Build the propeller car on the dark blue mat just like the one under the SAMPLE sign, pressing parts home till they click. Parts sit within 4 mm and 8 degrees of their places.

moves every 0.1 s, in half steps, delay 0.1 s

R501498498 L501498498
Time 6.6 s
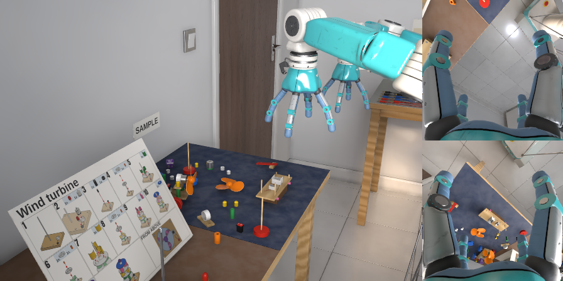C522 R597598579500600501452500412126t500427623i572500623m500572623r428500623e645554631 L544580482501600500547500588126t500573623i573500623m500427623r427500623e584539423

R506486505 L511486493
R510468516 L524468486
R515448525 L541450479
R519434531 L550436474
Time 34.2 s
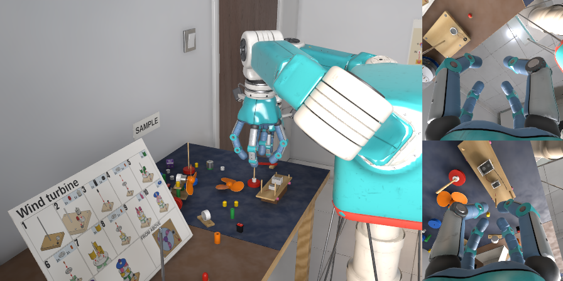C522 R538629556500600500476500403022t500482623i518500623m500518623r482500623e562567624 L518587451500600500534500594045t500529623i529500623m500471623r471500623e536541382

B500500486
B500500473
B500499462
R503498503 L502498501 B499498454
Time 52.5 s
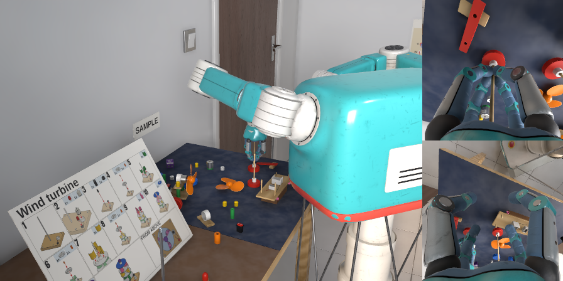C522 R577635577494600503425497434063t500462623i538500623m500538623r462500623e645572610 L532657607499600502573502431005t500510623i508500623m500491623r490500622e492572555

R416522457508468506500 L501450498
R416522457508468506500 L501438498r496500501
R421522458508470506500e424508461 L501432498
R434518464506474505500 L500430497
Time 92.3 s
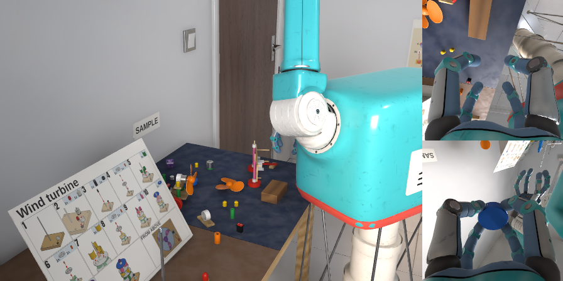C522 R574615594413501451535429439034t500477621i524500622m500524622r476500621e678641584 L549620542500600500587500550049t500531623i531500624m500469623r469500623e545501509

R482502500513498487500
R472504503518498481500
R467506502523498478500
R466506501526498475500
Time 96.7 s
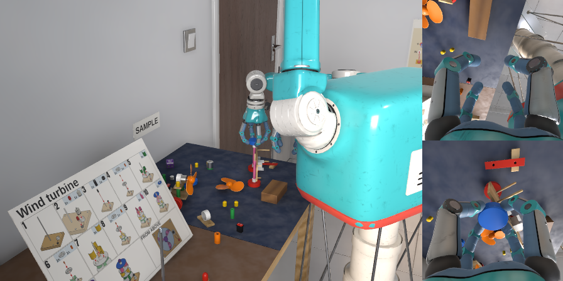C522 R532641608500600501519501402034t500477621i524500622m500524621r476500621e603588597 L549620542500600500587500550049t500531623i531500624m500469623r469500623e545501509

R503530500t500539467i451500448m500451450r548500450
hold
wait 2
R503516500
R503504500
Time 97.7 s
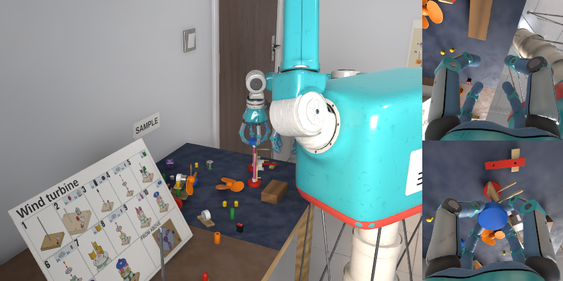C522 R532641609501600501519501402034t500477621i524500621m500524621r476500621e603587596 L549620542500600500587500550049t500531623i531500624m500469623r469500623e545502508

hold
hold
R501502498
R501504498
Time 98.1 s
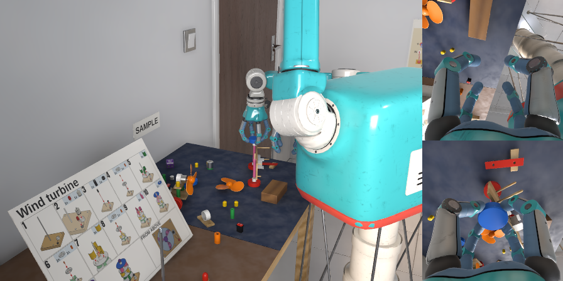C522 R532640609501600501519501402034t500477621i524500621m500524621r476500621e603587597 L549620542500600500587500550049t500531623i531500624m500469623r469500623e545501508

R501506498
R501506498
hold
hold
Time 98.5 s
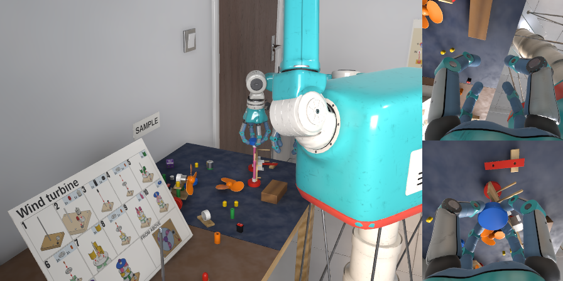C522 R532641609501600501519501402034t500477621i524500621m500524621r476500621e603588597 L549620542500600500587500550049t500531623i531500624m500469623r469500623e545501508

hold
Rt500523488i467500480m500467481r533500481 L480506509500504500500t500497499i495500499m500504499r504500499
Rt500500501i499500500m500499500r501500500 L455514523500508500500t500493498i488500497m500511497r511500497
Rt500498500i501500500m500501500r499500500 L435522535500510500500t500497499i495500498m500504499r505500499
R500500500t500498500i502500500m500502500r498500500 L426526540500512500500t500501501i502500501m500498501r498500501e417530538
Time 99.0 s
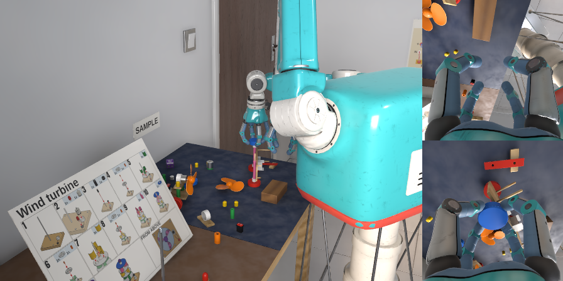C522 R532641608501600501519501402036t500476621i525500622m500525622r475500622e603588597 L544622544500600500588500547042t500528622i527500623m500473622r473500622e541503511

Rt500499499 L422528542500512500500e388538532
R498494499 L417528541500512500500i504500501e383544523
R500474497m500500499 L417528541502512501500e398548517
R505452497i499500499r500500499 L419528542500514503500e410550515
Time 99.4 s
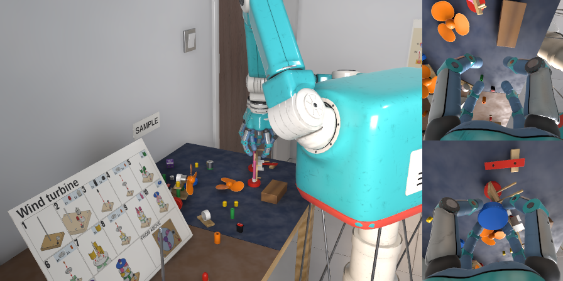C522 R532641609501600501519501402041t500473621i527500622m500527622r473500622e603588597 L528628553501600500592499540044t500529623i528500623m500472623r472500623e520511518

R522444495500496500500 L422528542500514503500e411558507
R541450495500494500500m500499500e542482540 L420528543500514500500e406566498
R567468488500490500500r501500500 L419528542500514500500e405572492
R586484483500488500500t500499501i503500501m500501501r498500501 L419526542502512501500e411578489
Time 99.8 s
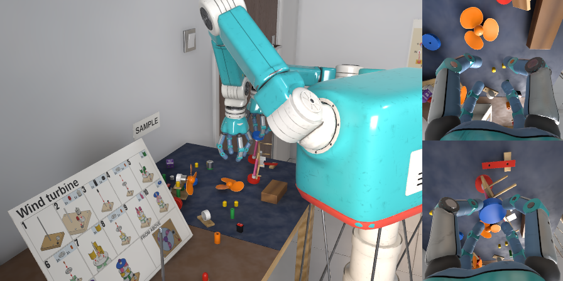C522 R536631608500600501521501402041t500473621i526500622m500527621r473500621e608584602 L510635563501600500595500530045t500529623i529500623m500471623r471500623e499524520

R596496481497488500500t500497501i504500501m500503501r497500501 L422526542502512501500e422584488
R598496482497486500500t500497502m500503501r497500501 L419528542502512501500e436584489
R596496481498486499500t500497501i503500501m500503501r497500501 L417528541500514500500e456576497
R590496481498488499500t500498501e581492530 L419526542500514500500
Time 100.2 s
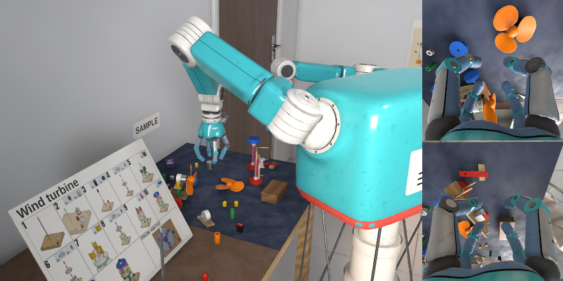C522 R556630604500600501530501405045t500471622i529500622m500529622r471500622e627587613 L492642572500600500598500521045t500529623i529500623m500471623r471500623e482541517

R577496485498490499500e569484523 L422526542502512501500
R557496487498492499500e553492515 L423528543502512501500
R530498491 L420528543502514501500
R510498498500498500500 L423526540502514501500
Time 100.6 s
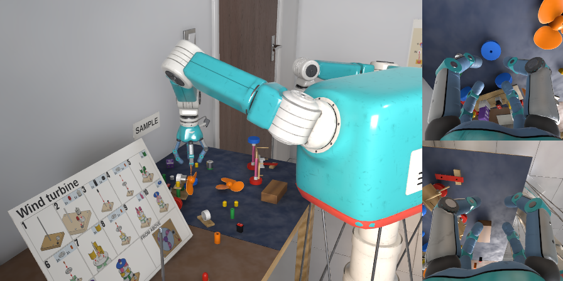C522 R572629601500600500537500407048t500469623i531500623m500531623r469500623e642585618 L475648582500600500599500512045t500529623i529500623m500471623r471500623e478556520

L437518533502510501500
L454514524502506501500
L476506514502504501500
L492500504
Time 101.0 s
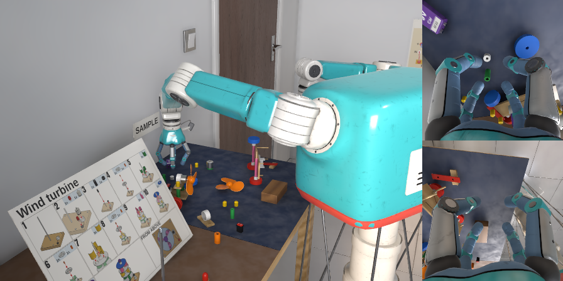C522 R573629601500600500538500408048t500469623i531500623m500531623r469500623e643586618 L461654589500600500600500504045t500529623i529500623m500471623r471500623e480570526

hold
hold
hold
L500514500t500495500i496500500m500504500r504500500
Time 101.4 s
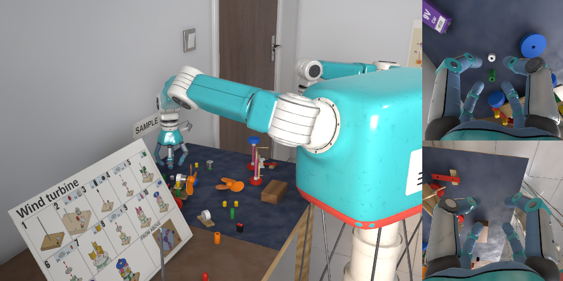C522 R573629601500600500538500408048t500469623i531500623m500531623r469500623e643586618 L460654590500600500600500503045t500529623i529500623m500471623r471500623e481571526

L500532503i495500500m500505500r505500500
L500542503t500494500m500505500r505500500
L500540500t500495500i495500500m500505500r505500500
L501538498499500502500t500495500i495500500m500505500r505500500
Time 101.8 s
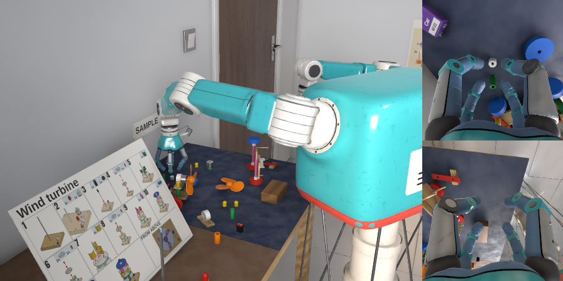C522 R573629601500600500538500408048t500469623i531500623m500531623r469500623e643586618 L460660590500600500600500503036t500524623i525500623m500475623r475500623e482576528

L501534498t500495500i495500500m500505500r505500500
L501520498t500495500i495500500m500505500r505500500
L500504500t500495500i495500500m500505500r506500500
Lt500495500i495500500m500505500r505500500
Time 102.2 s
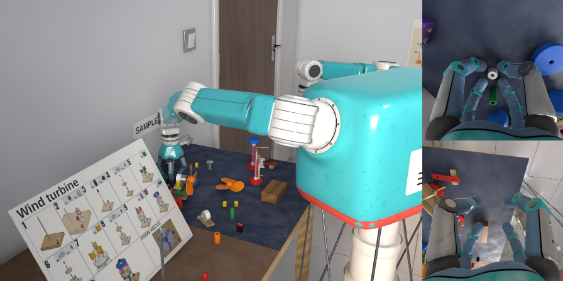C522 R573629601500600500538500408048t500469623i531500623m500531623r469500623e643586618 L460667590500600499600500503024t500518623i520500623m500480623r480500623e484582529

Lt500495500i495500500m500506500r506500500
Lt500495500i495500500m500506500r506500500
Lt500495500i495500500m500506500r506500500
Lt500495500i495500500m500506500r506500500
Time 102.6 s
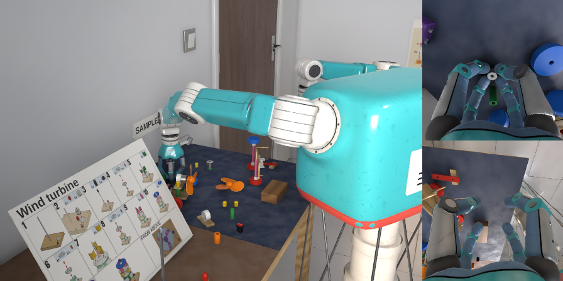C522 R573629601500600500538500408048t500469623i531500623m500531623r469500623e643586618 L460667590500600500600500503013t500512623i514500623m500486624r486500623e484582530

Lt500500499m500501499r501500499
Lt500495497i494500497m500507496r506500496
Lt500492495i489500493m500512493r511500493
L501498496t500489495i487500492m500516492r515500492
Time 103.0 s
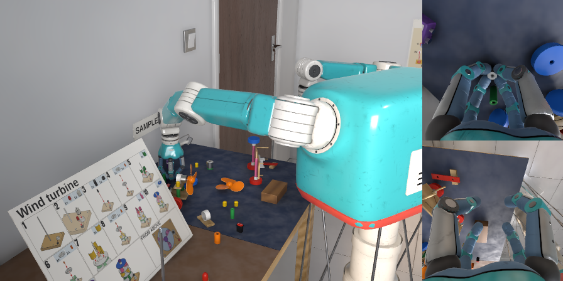C522 R573629601500600500538500408048t500469623i531500623m500531623r469500623e643586618 L460667591499600500600501503011t500511624i512500624m500487624r488500624e484582530

L501476496t500490495m500515492
L503450497
L514432496
L529432493
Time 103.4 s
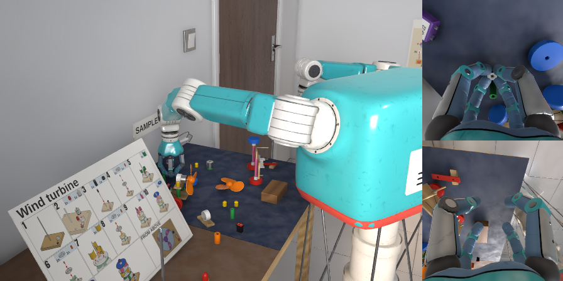C522 R573629601500600500538500408048t500469623i531500623m500531623r469500623e643586618 L460662590500600500600500503009t500510623i511500623m500488623r489500623e483578528

L556444489500502500500e494426485
L582458485500504500500
L595464482500504500500
L595464482498504499500
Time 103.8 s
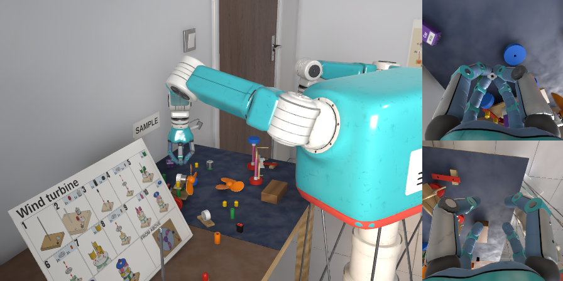C522 R573629601500600500538500408048t500469623i531500623m500531623r469500623e643585618 L471651588499600500600501501009t500510623i511500623m500488623r489500623e481562525

L595464482498504499500
L596464483501504498500
L596464483501504498500e528450507
L595464482500504500500
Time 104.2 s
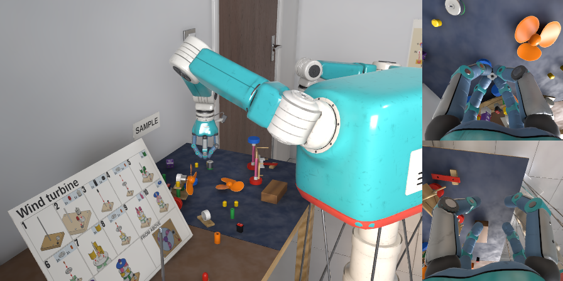C522 R573629601500600500538500408048t500469623i531500623m500531623r469500623e643586618 L492644585499600500600501498009t500510623i511500623m500488623r489500623e484550524

L595466482498504499500
L596466483498504499500
L594464484500504500500
L591466484500506500500
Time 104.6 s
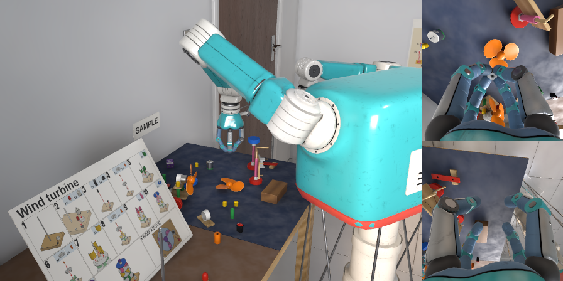C522 R573629601500600500538500408048t500469623i531500623m500531623r469500623e643586618 L512637581500600499600500495009t500510623i511500623m500488623r489500623e491541526

L577472485
L556478489
L529486493
L511494496500502500500
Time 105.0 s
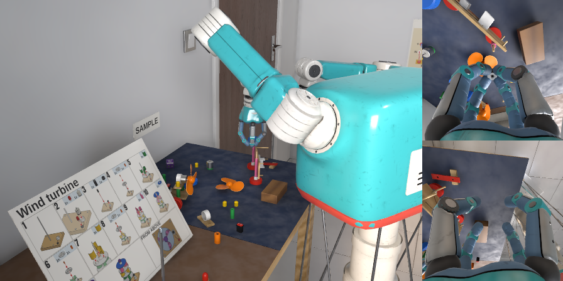C522 R573629601500600500538500408048t500469623i531500623m500531623r469500623e643586618 L528631579499600499600500493009t500510623i511500623m500488623r489500623e498535528

hold
hold
L507510511499500502500
L512524520497500503500
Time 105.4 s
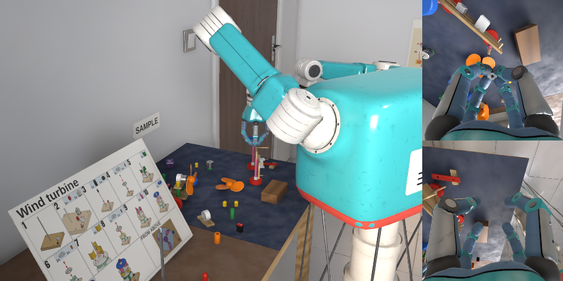C522 R573629601500600500538500408048t500469623i531500623m500531623r469500623e643586618 L529631578499600499600500492009t500510623i511500623m500488623r489500623e499534528

L513530519497500503500e524524530
L508526512e521516522
L505520504e510514513
L503514500500500500500
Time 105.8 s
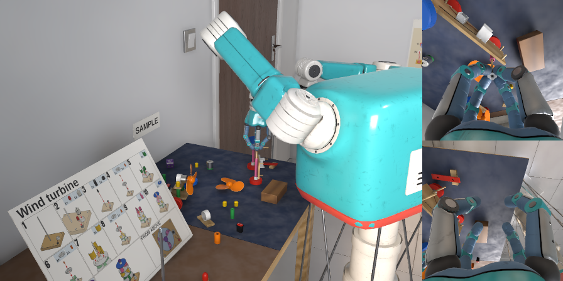C522 R573629601500600500538500408048t500469623i531500623m500531623r469500623e643586618 L532637582498600498600502492009t500510623i511500623m500488623r489500623e503539534

L500516500
L500520500
L501524498
L501522498
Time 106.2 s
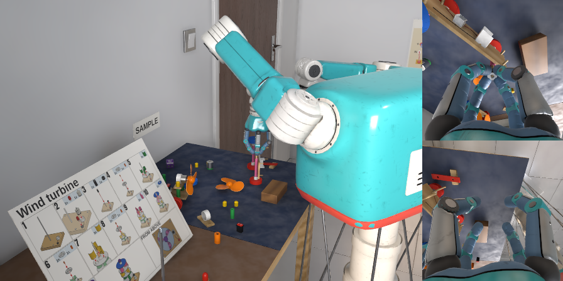C522 R573629601500600500538500408048t500469623i531500623m500531623r469500623e643586618 L532641582498600497600502492009t500510623i511500623m500488623r489500623e503542535

L501512498
hold
hold
Lt500490494m499514492r513500493
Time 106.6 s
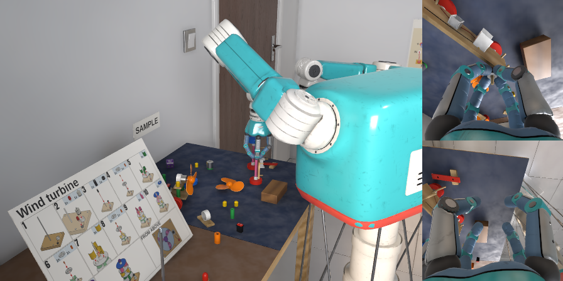C522 R573629601500600500538500408048t500469623i531500623m500531623r469500623e643586618 L532644582498600498600502492009t500510623i511500623m500488623r489500623e503544537

Lt500492496i491500495m499511494r510500495
Lt500497499i497500499m500504499r503500499
Lt500501500i501500500m500499500r499500500
Lt500502500i502500500m500498500r498500500
L500496497t500503500i503500500m500497500r497500500
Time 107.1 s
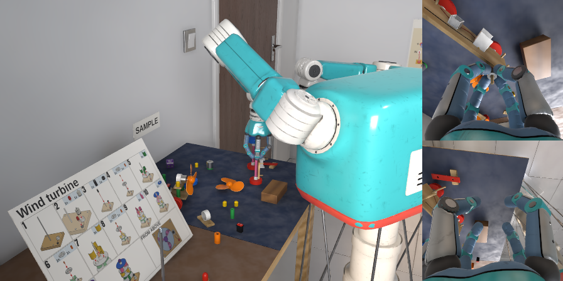C522 R573629601500600500538500408048t500469623i531500623m500531623r469500623e643586618 L532644582498600498600502492012t500512624i513500623m500487624r488500624e503543536

L500478497t500504500i504500500m500496500r496500500
L498454499t500512500i512500500m500489500r489500500
L486438499500496500500t500519500i519500500m500482500r481500500
L468436497500492500500t500524500i525500500m500476500r475500500
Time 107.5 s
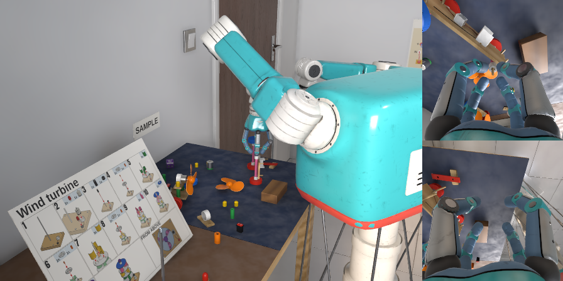C522 R573629601500600500538500408048t500469623i531500623m500531623r469500623e643586618 L531638582498600498600502492027t500520624i520500623m500480624r481500623e503541535

L444448498500490500500t500520499i521500500m500479499r478500500
L424466498501488498500e464486465
L412484497501486498500
L410492499502486501500t500502500
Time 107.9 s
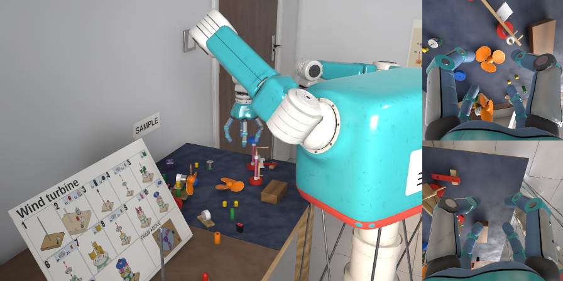C522 R573629601500600500538500408048t500469623i531500623m500531623r469500623e643586618 L518629582499600498600501501071t500543623i542500623m500458623r458500624e496536528

L412498497502486501500m500499500
L412502497501486498500
L414516497501486498500
L422534498502486501500
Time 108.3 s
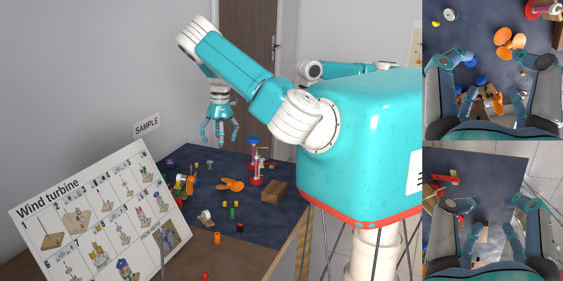C522 R573629601500600500538500408048t500469623i531500623m500531623r469500623e643586618 L498630582499600499599501511074t500544623i543500623m500456623r456500623e487539521

L434552498502486501500
L444564498501486498500
L450570498501486498500e487548510
L456568497502486501500
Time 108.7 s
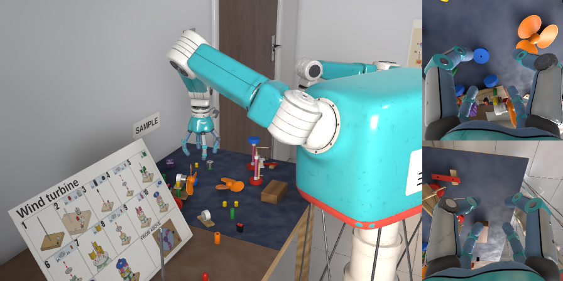C522 R573629601500600500538500408048t500469623i531500623m500531623r469500623e643586618 L484642582500600499598500522074t500544623i544500623m500456623r456500623e482548521

L464554499502490501500
L473538498500494500500
L486518499500496500500
hold
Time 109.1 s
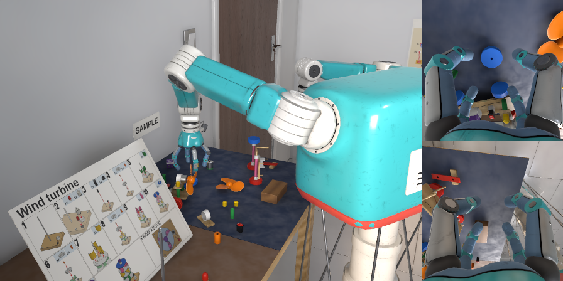C522 R573629601500600500538500408048t500469623i531500623m500531623r469500623e643586618 L477653582500600499596500528074t500544623i544500623m500456623r456500623e480557523

hold
hold
L501516498503500500500t500496500i496500500m500504500r504500500
L501534498t500495500i495500500m500505500r505500500
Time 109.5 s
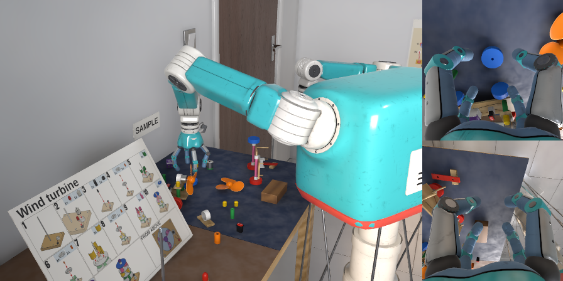C522 R573629601500600500538500408048t500469623i531500623m500531623r469500623e643586618 L477654582500600500596500529074t500544623i544500623m500456623r456500623e480558523

L501540498t500495500i495500500m500505500
L502538501t500495500i495500500m500505500r505500500
L502536501t500495500i495500500m500505500r505500500
L501532498t500495500i495500500m500505500r506500500
